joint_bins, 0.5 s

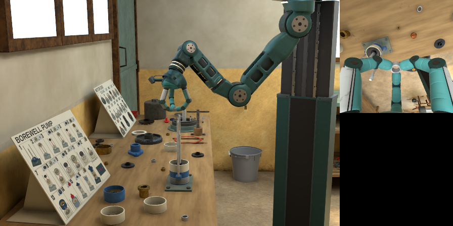R joints 55 33 106 25 -105 154, 385 -359 250, 0 0 -100, -97 26 0, 16, tips 0 -18 135, 14 8 136, -13 8 136. Torso joints 718. Base. Camera 1702 517 565, -81 -55 -20, -56 83 -2

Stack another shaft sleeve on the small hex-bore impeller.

86 148 124 131 112 134 2 128 128 128 128 128 128 128 128 128 128 128 128 128
